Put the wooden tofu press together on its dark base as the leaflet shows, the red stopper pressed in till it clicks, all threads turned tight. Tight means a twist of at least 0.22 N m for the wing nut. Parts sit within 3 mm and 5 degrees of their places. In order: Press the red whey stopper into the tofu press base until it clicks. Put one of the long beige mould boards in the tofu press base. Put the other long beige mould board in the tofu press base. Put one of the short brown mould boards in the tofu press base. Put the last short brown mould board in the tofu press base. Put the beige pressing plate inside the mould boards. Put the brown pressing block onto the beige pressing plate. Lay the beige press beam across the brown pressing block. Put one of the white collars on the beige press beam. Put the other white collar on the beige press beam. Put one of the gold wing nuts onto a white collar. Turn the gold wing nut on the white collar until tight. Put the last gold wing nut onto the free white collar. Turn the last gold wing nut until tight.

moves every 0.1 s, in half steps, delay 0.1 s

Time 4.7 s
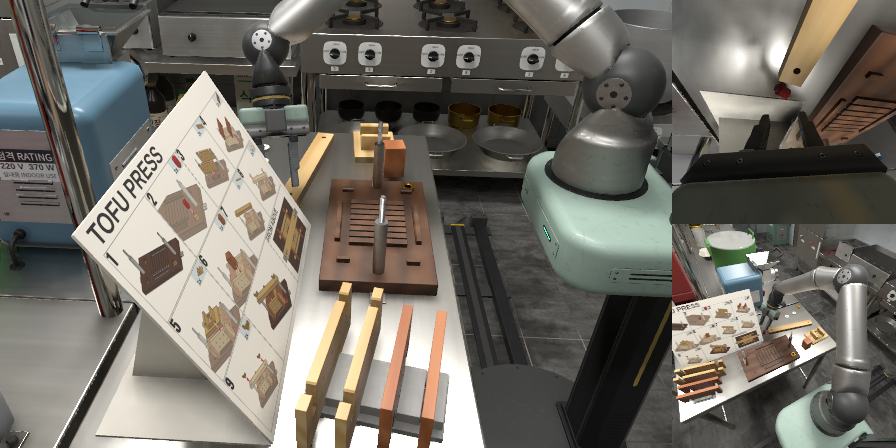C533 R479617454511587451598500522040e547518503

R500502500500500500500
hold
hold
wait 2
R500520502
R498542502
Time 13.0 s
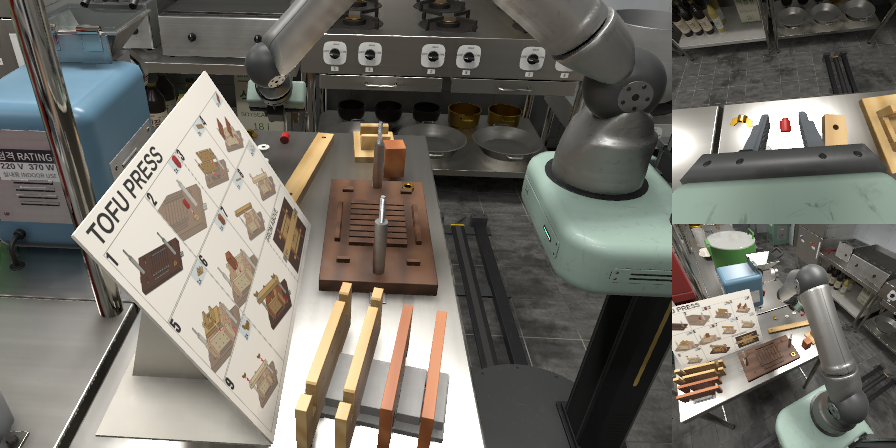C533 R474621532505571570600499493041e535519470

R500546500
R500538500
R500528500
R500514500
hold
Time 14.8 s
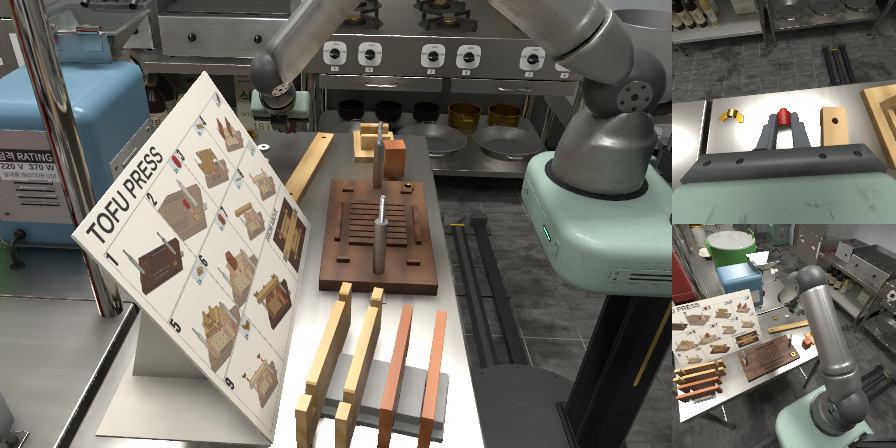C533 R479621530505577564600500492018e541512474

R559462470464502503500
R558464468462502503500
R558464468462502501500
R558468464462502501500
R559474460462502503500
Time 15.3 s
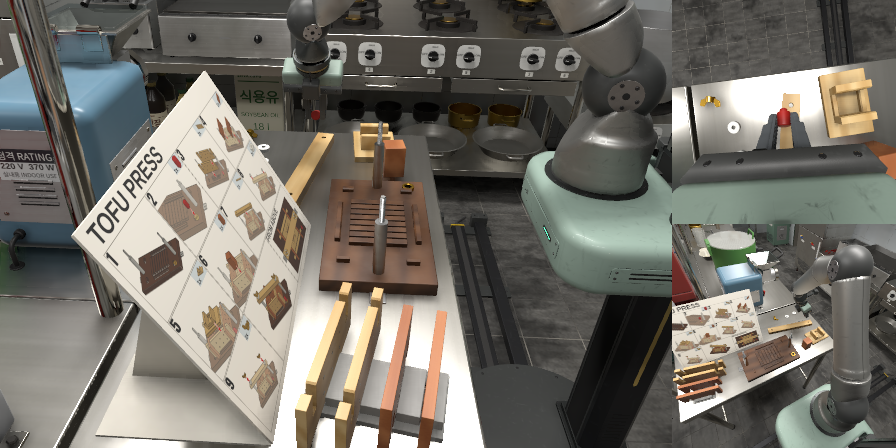C533 R495611521503594534600500491018e562496483

R559482456464502503500
R558488450464502503500
R557496446462504503500
R559498444462504503500
R557500444462502503500
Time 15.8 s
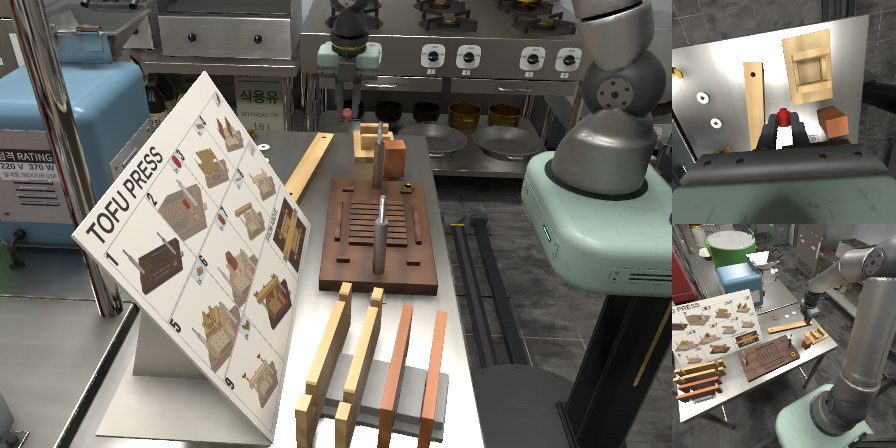C533 R511607507500600501599500488018e578488487

R557500442462502503500
R557500442462502505500
R557498442462502505500
R553502443462502503500
R545510442462502505500
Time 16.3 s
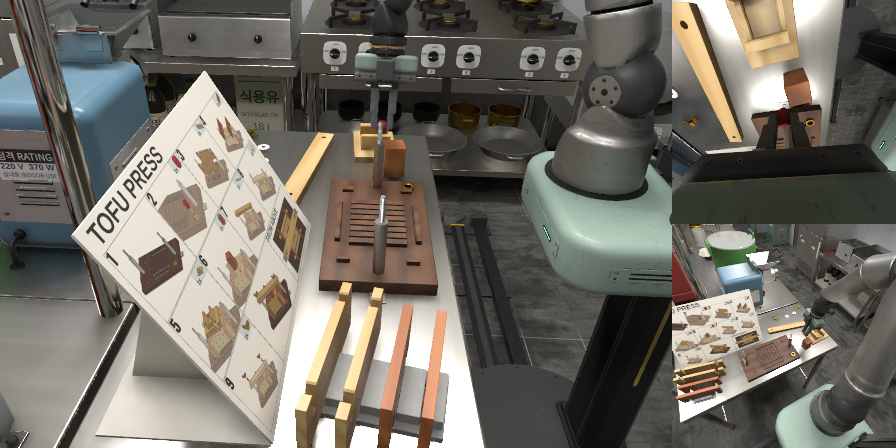C533 R527607491495594467599500486018e588486490

R535520441462502505500
R526526440464502505500
R517534443466502504500
R511536448468502504500
R507530461474500503500
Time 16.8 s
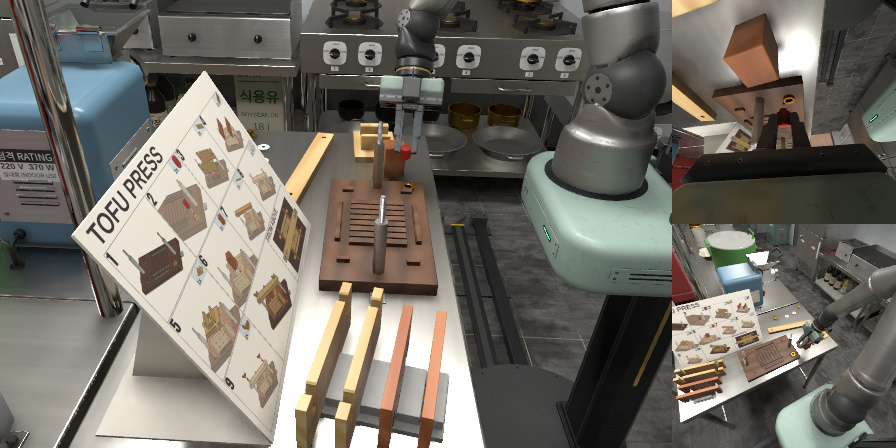C533 R534614475490578438599500484018e587493505

R505522473482500502500
R502510486
hold
R500500500
hold
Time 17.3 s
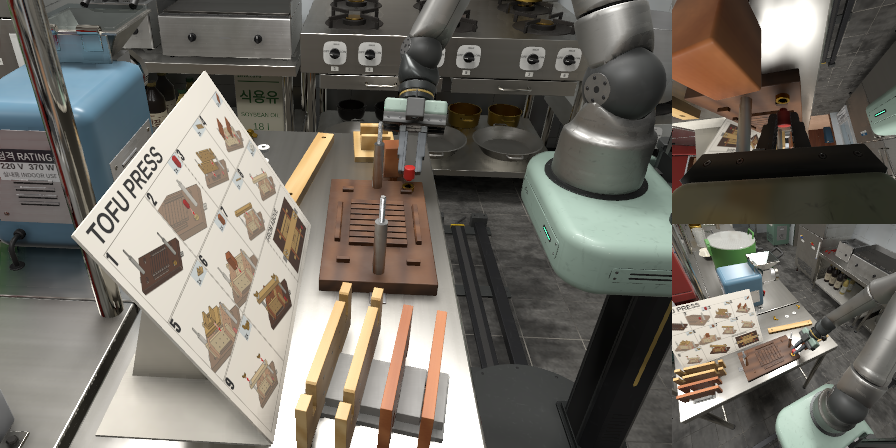C533 R535618470489571430599500484018e585497511

hold
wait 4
R500510500496500501500
R500520500494500501500
R500520502
R500514500
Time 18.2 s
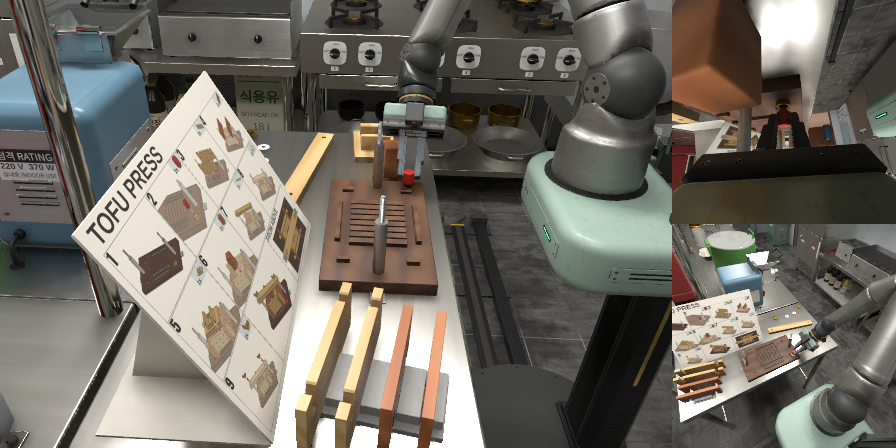C533 R535621470489569428599500484018e584500516

R500512500
R500516500
R500516500
R500520500
R500520498
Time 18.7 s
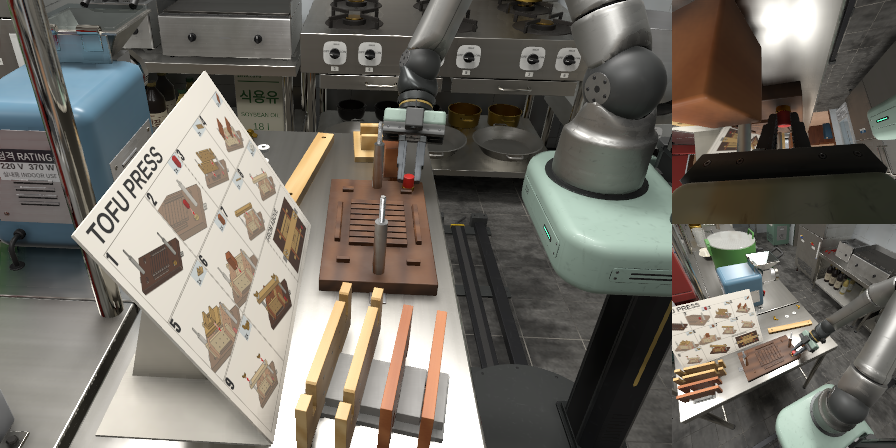C533 R535622471489568427599500485018e583502518

hold
hold
R500508498
R500498498
R500494498
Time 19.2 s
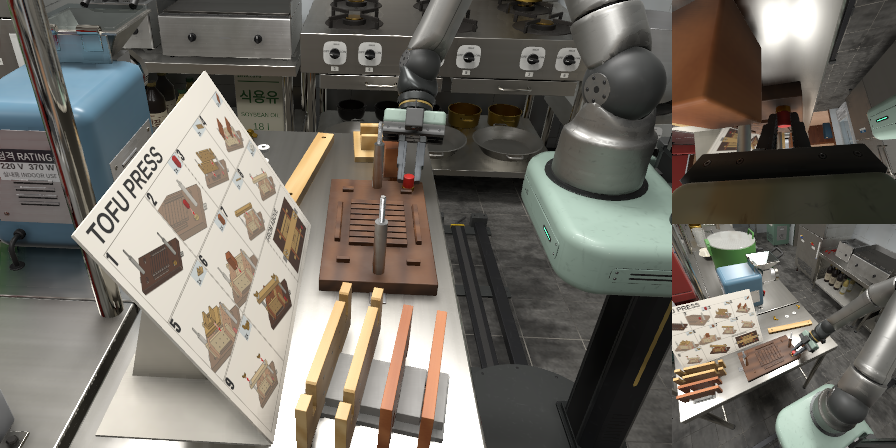C533 R535622471489569428599500484018e583502517

hold
hold
R500494498498500500514
hold
R500496500
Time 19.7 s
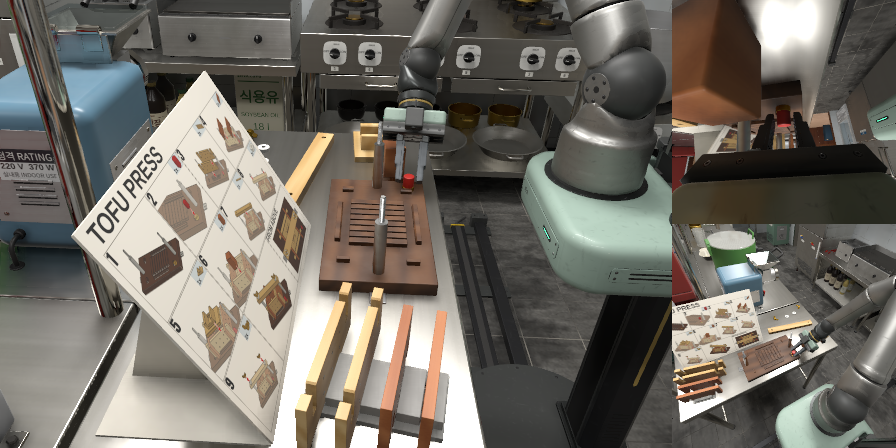C533 R535622470489569428599500485032e583501516

hold
hold
hold
R502474498
R503448492504500499500
R511434472514502498500
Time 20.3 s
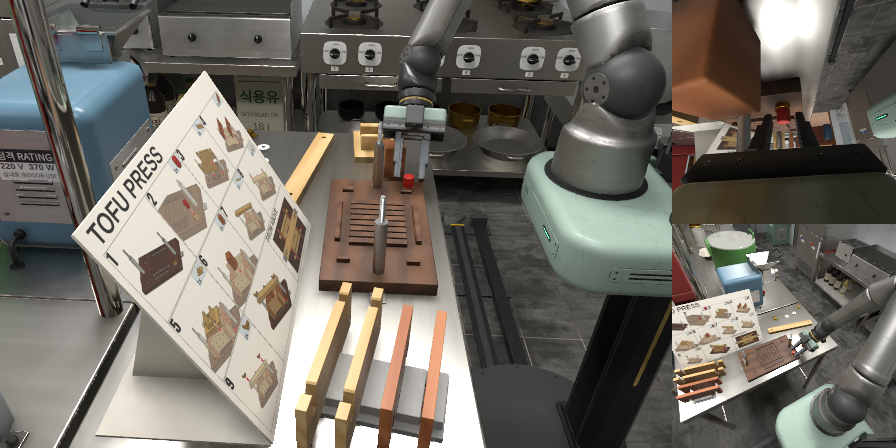C533 R535618470489569429599500484032e586496511

R516430454520502495500
R520432439524502495500
R515440431528504496500
R506456421528504496500
R496474412528502494500
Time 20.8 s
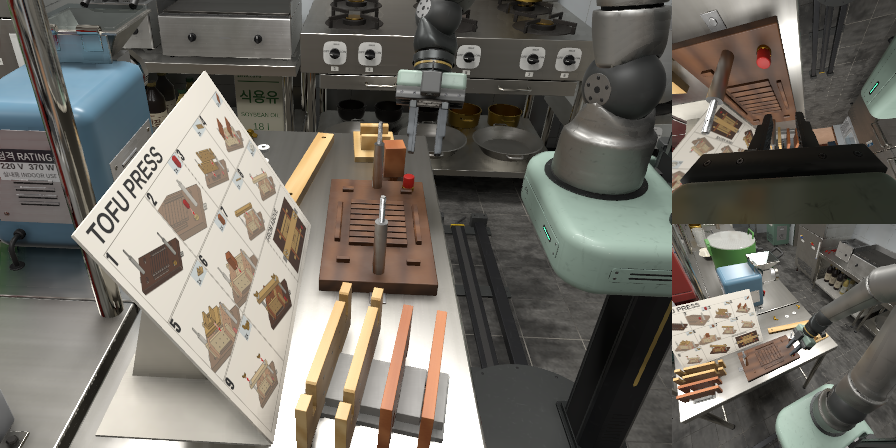C533 R539600455490584446598500481032e601479470

R486490409526502495500
R480500408526502495497
R478502408526502495500
R478502408524504495500
R480502408524504495500
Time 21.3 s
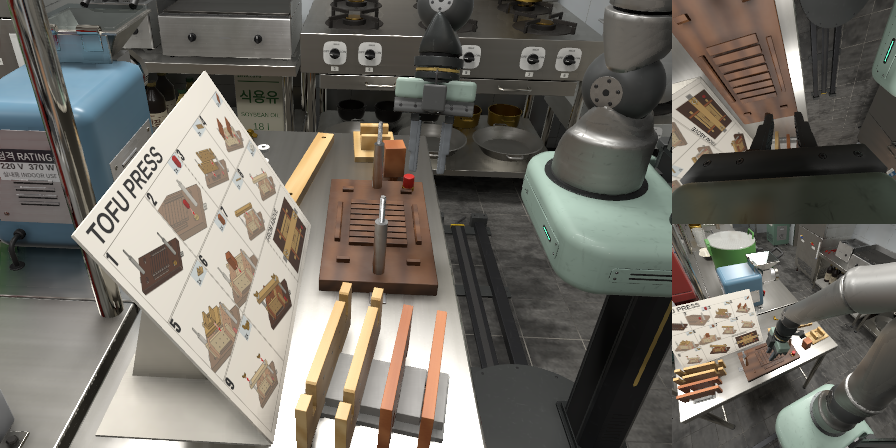C533 R534598429494595470598499480029e599479464

R480502408524504495500e419518515
R478502410524504497500e409524500
R478502412524504497500e408528478
R476504410522504495500
R472506409518504496500
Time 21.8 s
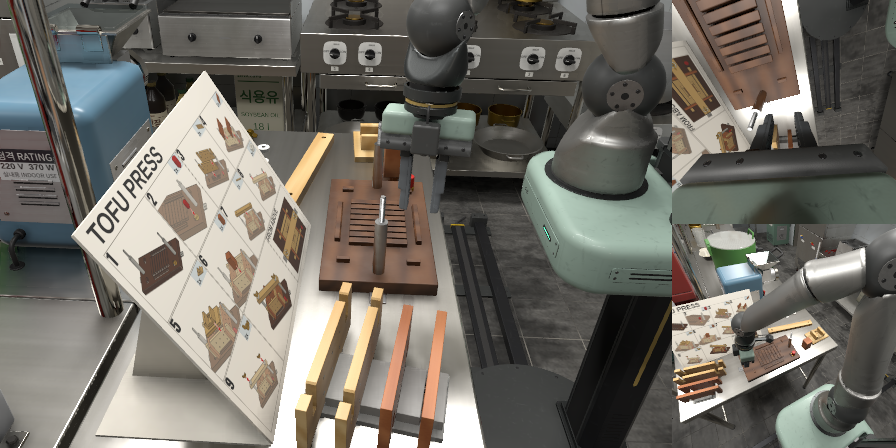C533 R528599404498600492597500477029e574486461

R468510407512502498500
R464514408506500499500
R460518408502500500500
R458518409
R460518412
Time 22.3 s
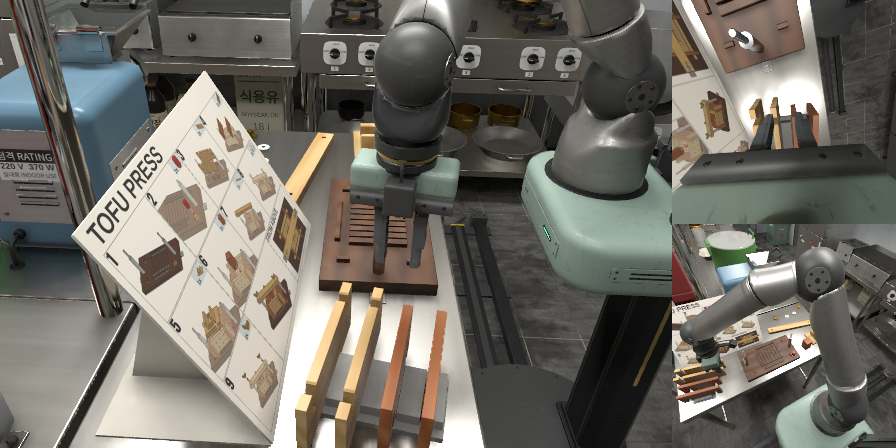C533 R518602379501600500597500475029e555500445

R463518418
R469514435
R478508454
R489504477
R497502492
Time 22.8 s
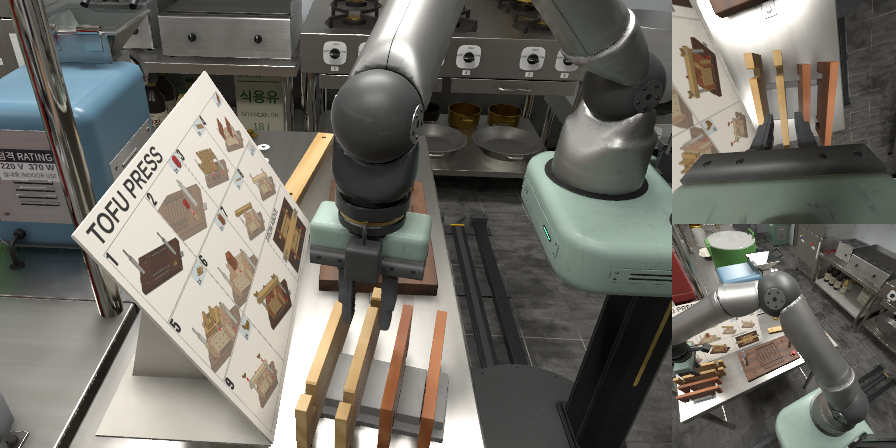C533 R510606361500600500597500476029e548510434

hold
hold
R500518500
R500538500
R500546500
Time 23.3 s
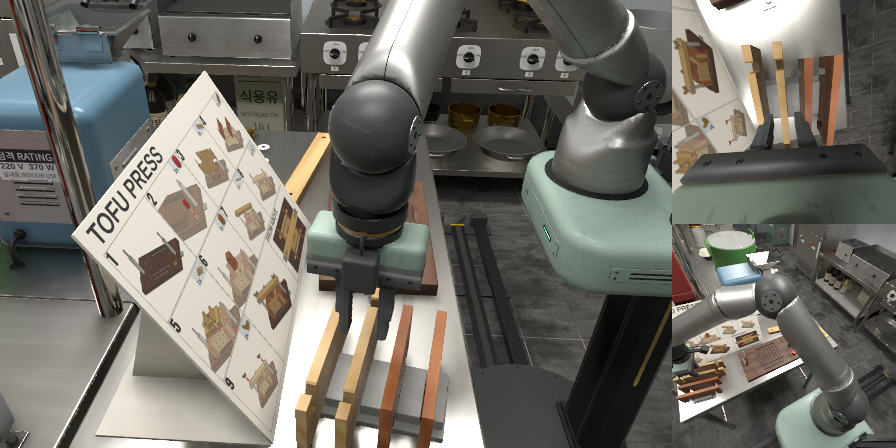C533 R509610361500600500597500476029e547511433

R500542500
R500534500
R500526500
hold
R500504500
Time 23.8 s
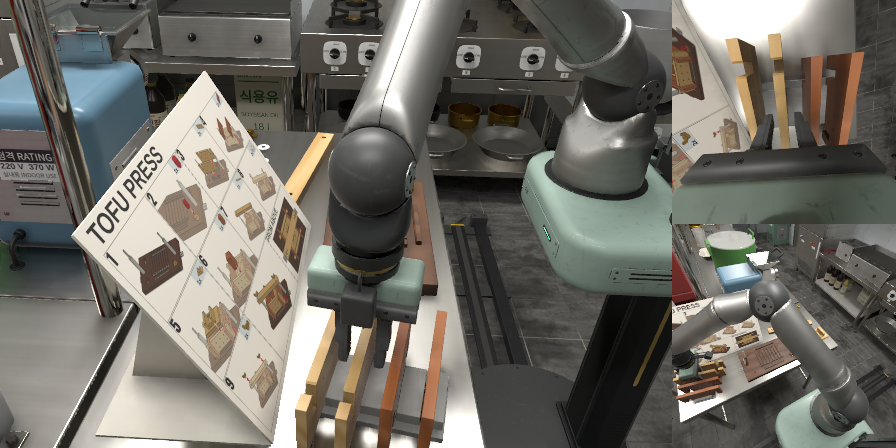C533 R509618361500600500597500476029e544514431

R500500500
hold
R500500500500500500471
R500500500
hold
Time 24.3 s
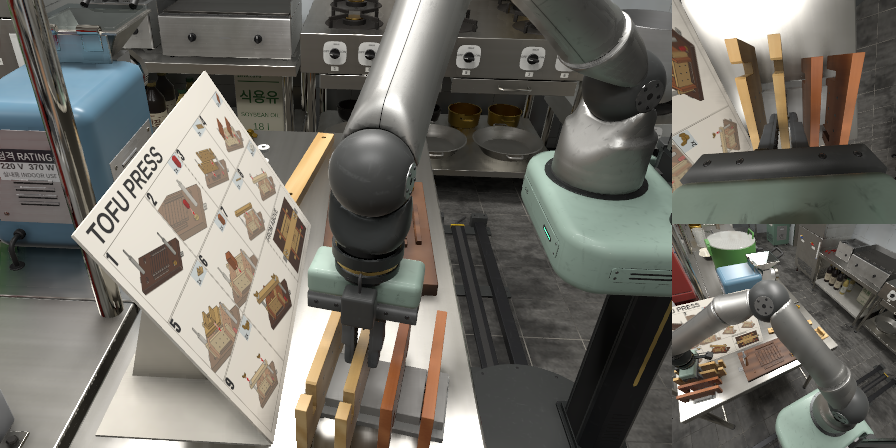C533 R509618361500600500597500476011e544514431

hold
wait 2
R500474502e502492512
R499448506
R497428525500498500500
R499420540
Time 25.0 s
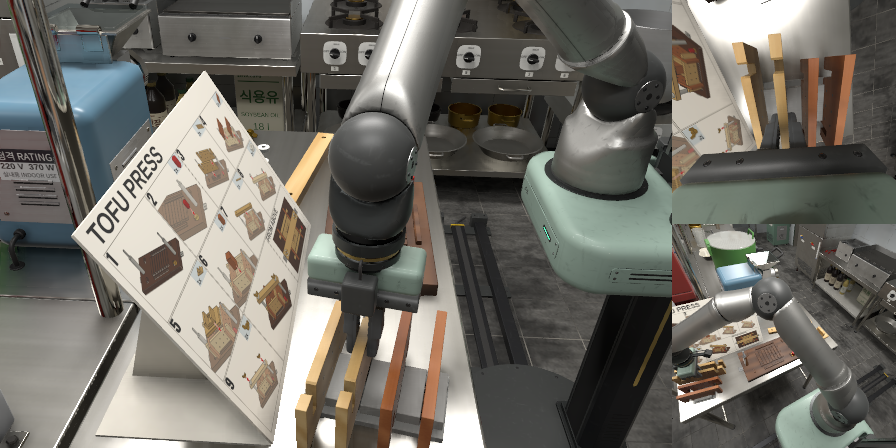C533 R509611362500600500597500476011e547510435

R497416553500496500500
R498416559500494500500
R498414559
R498414561502496500500
R496418565502494498500
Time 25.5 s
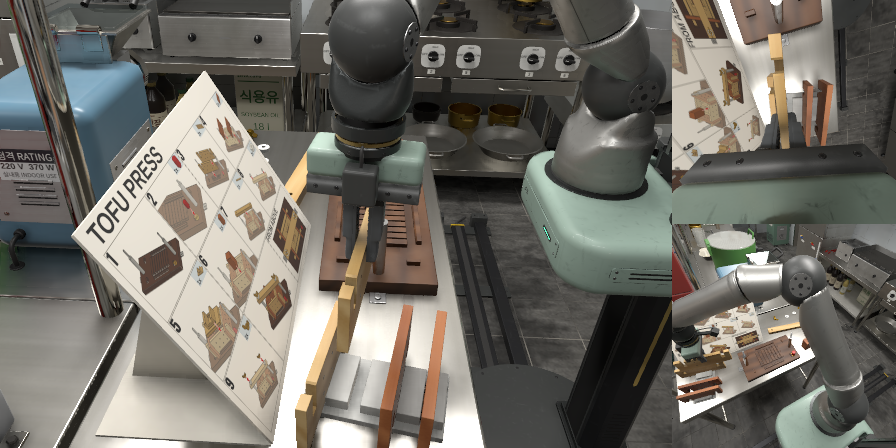C533 R509587377499600499598500479011e558496449

R495426571500494498500
R495446585500496500500
R496468595502496500500
R495488601502494500500
R495504601e540482543
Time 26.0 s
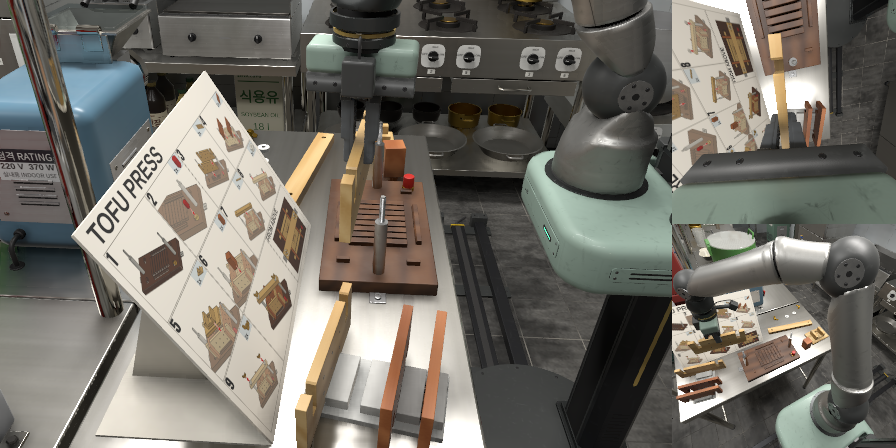C533 R508572400500600500599500485011e572487461

R497526597500496500500
R496546591500494500500
R496566577500494500500
R496578565500496500500
R496584561502496500500
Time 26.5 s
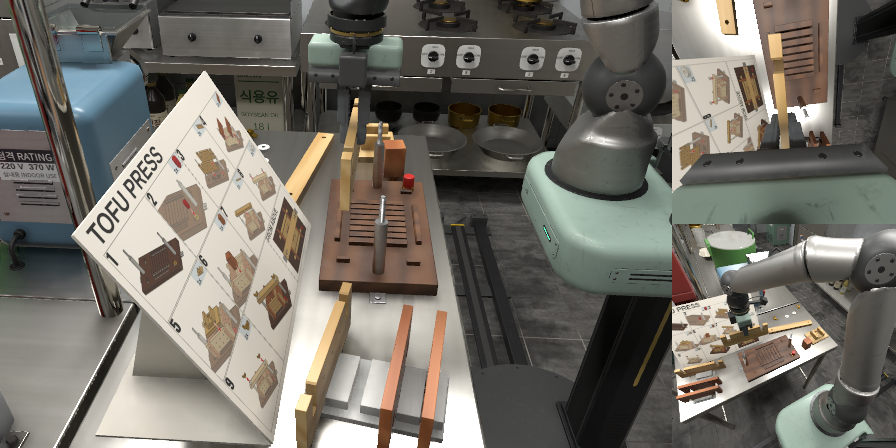C533 R507584425500600499599500490011e575486470

R498584561502496500500
R498580559500496500500
R497574555500496500500
R498556543500496500500
R499538526
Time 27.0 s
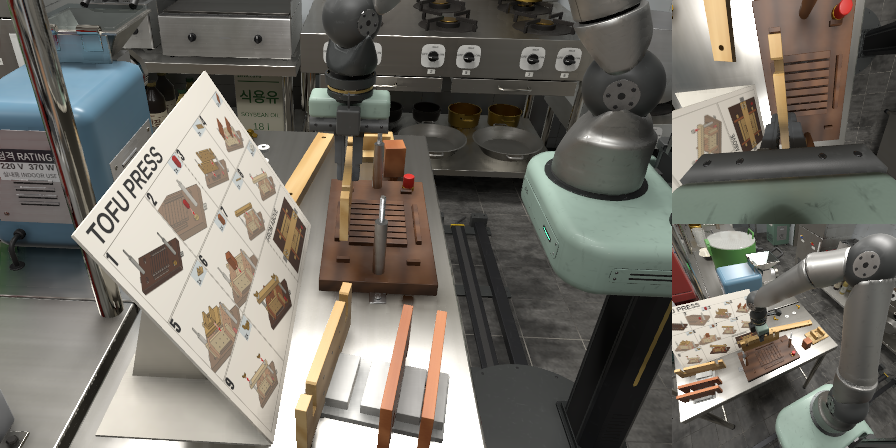C533 R507606440501600500600499494011e567491476

R500518512
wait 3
R500500500
hold
hold
R500506502
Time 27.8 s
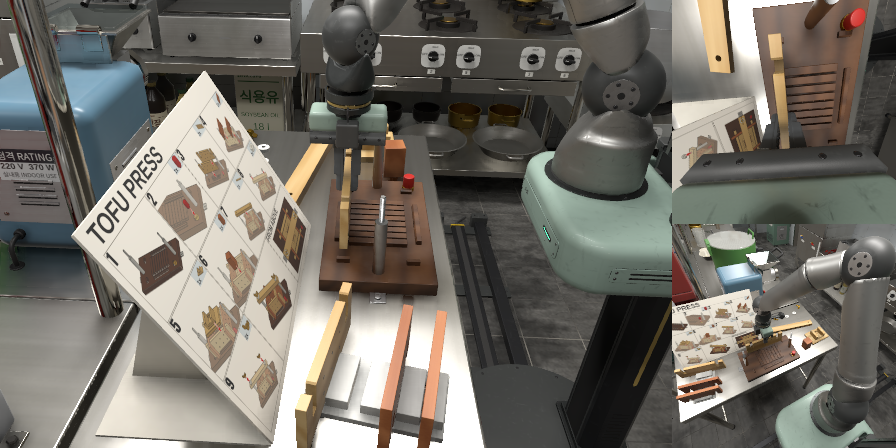C533 R506610443500600500600500494011e566492477

R500514502498498500500
R500518500
R502518500500500500500
R502516498
R500512500
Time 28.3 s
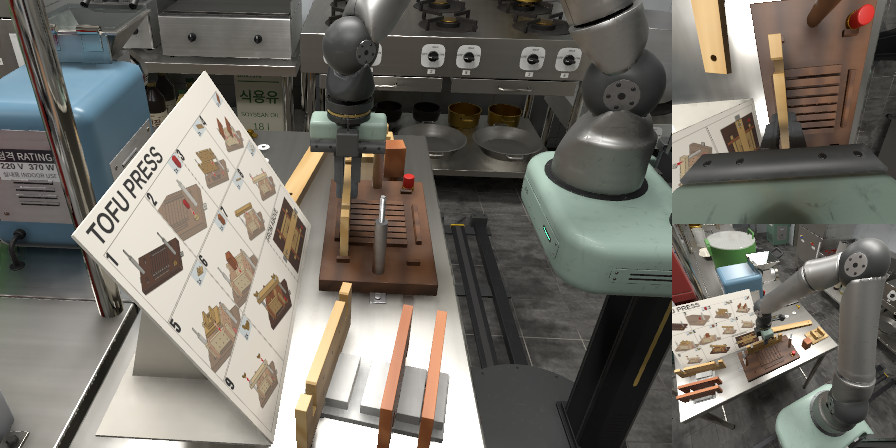C533 R506614443500600499600500495011e563494478

R500506500
hold
hold
R500502500500500500517
hold
hold
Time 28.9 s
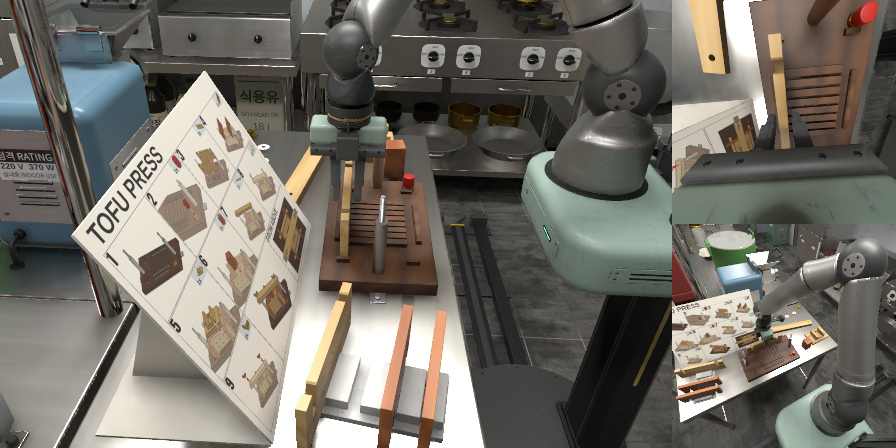C533 R506615443500600500600500495028e562494477

hold
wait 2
R500474500
R499450494
R497450464500502500500
R495464430500504500500
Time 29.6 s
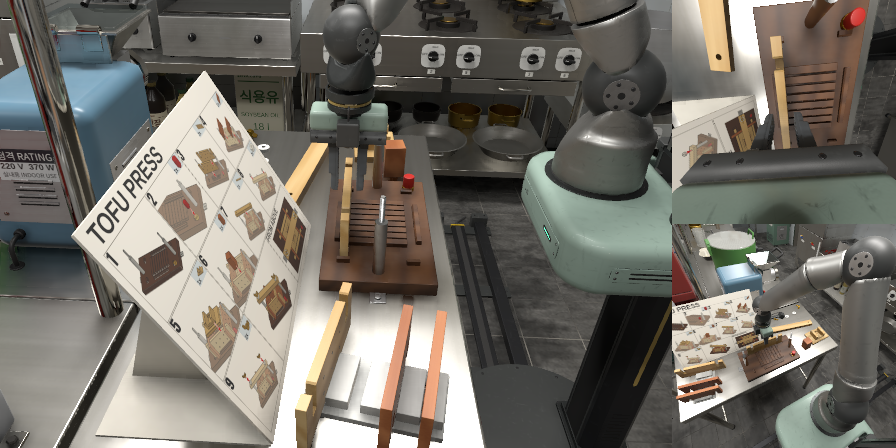C533 R506607440500600500600500494028e567491476

R492476408500506500500
R493482402500508500500
R493490400500508500500e467516462
R493492398500508500500
R493496398500506500500
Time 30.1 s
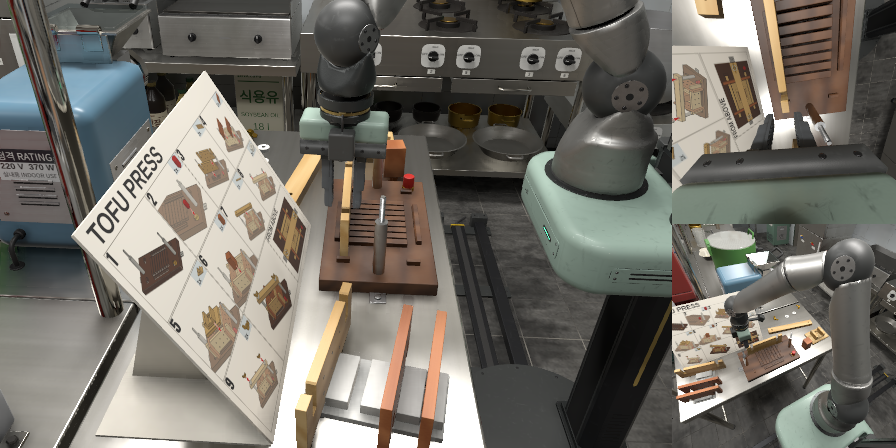C533 R504602413500600500599500487028e560494465

R493500398500506500500
R491502400500508500500
R491504398500508500500
R493506398498506500500
R493510400498506500500
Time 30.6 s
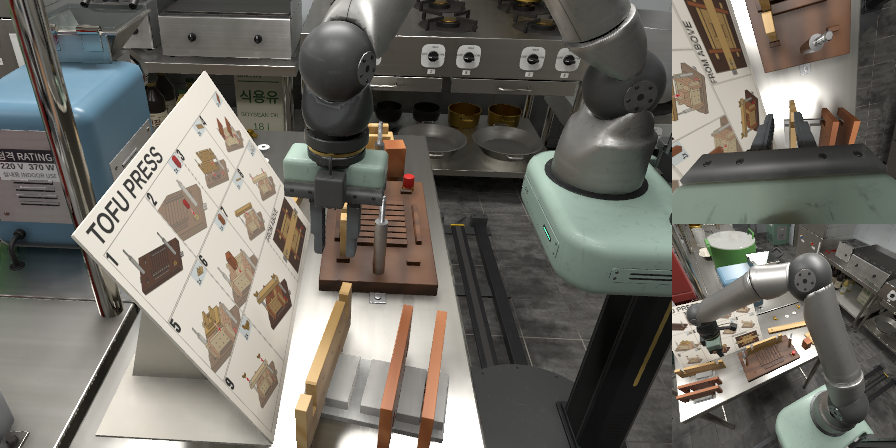C533 R501603385500600500598500481028e550503449

R493512404500506500500
R495512412500506502500
R495508432500504502500
R496506456500504500500
R497504478
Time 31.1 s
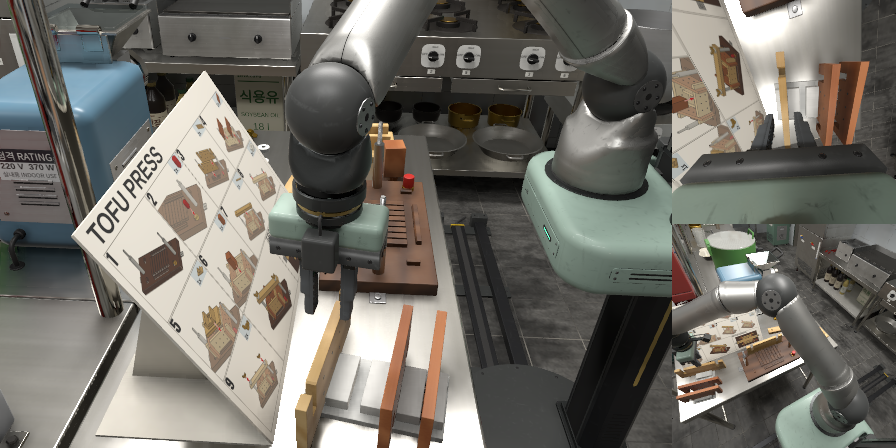C533 R500606364500600501597500476028e545512434

hold
hold
hold
R500520500
R500540500
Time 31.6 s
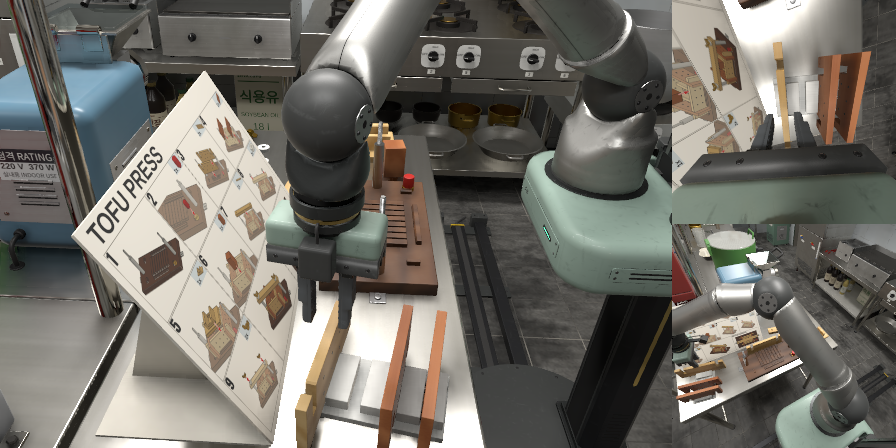C533 R500607363500600500597500475028e545513433

R500546500
R500542500
R500536500e488516500
R500526500
R500512500
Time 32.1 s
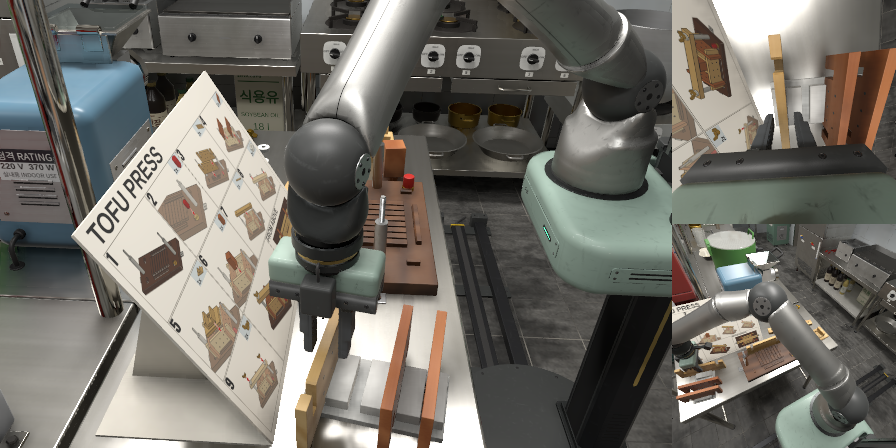C533 R500618363500600500597500475028e541518432

hold
hold
hold
R500500500500500500472
hold
hold
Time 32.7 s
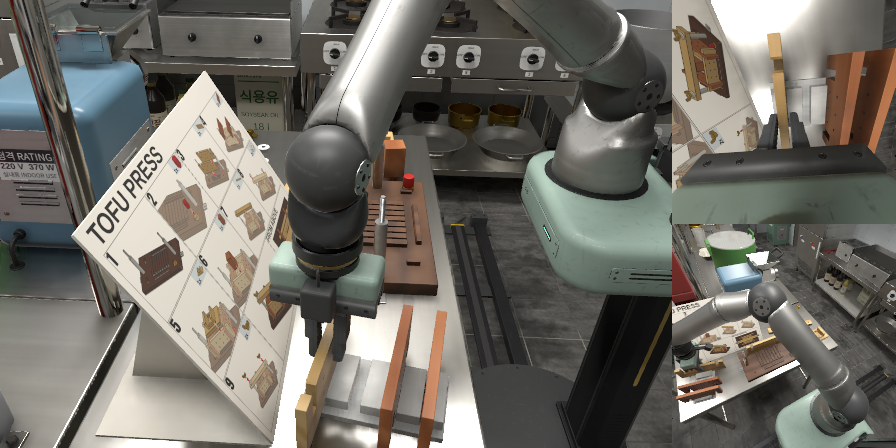C533 R500618363500600500597500475011e541518431

hold
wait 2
R500476502
R507450505
R524436517500498500500
R546434528500496500500
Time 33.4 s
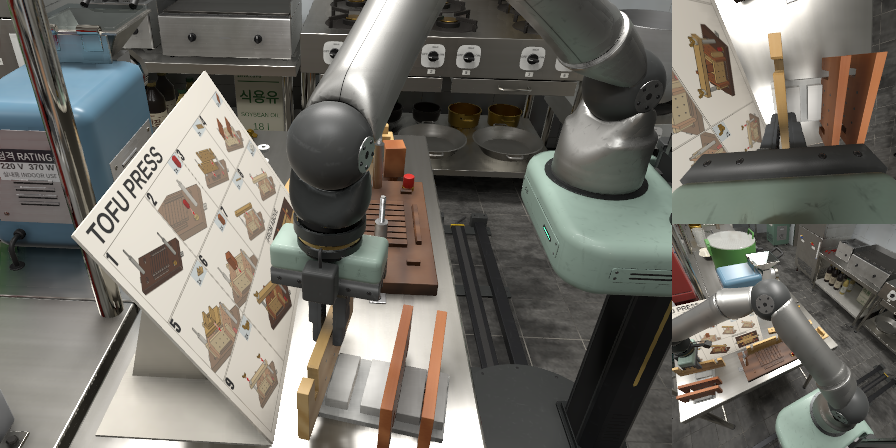C533 R502610365500600500597500476011e545512434

R559432537500496500500
R564432540500496500500
R566434542500494500500
R568436544500494498500
R565440548502496498500
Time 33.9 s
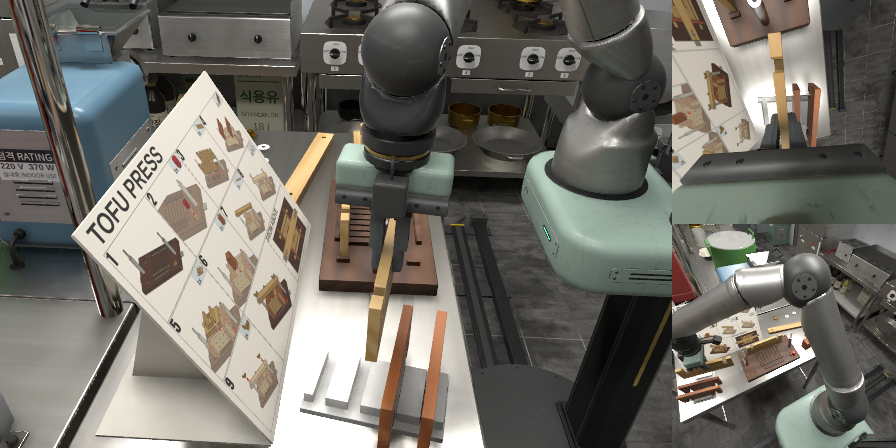C533 R520591376499600499598500481011e562494446

R562446556502496498500
R558460571500494498500
R551476584500494500500
R544490591502496500500
R537502594502496498500
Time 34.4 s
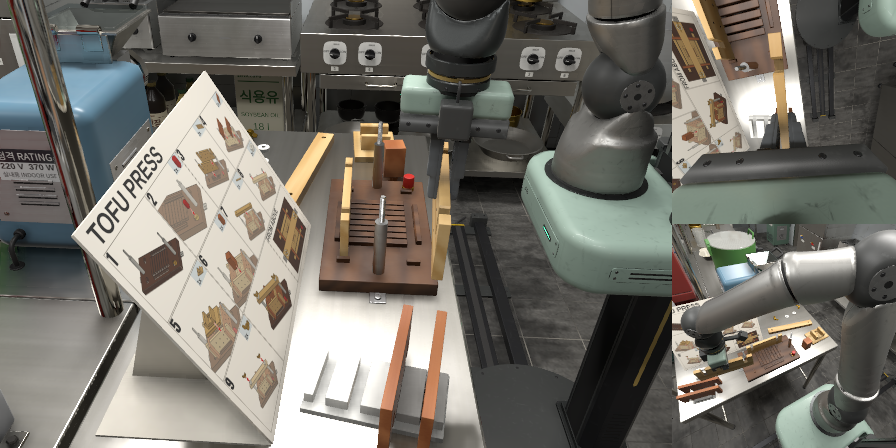C533 R535582396499600500599501485011e588481456

R524518594500494498500
R510532593500494500500
R497548587502496500500
R489558582502496500500
R482562579500494500500
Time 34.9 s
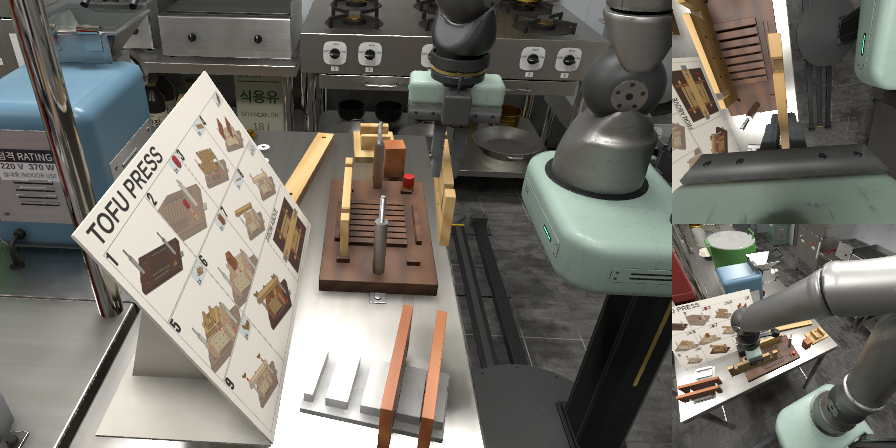C533 R537593420500600500599500490011e598479459

R482562577
R481560573502496500500
R485554567
R489542552500496502500
R493528535
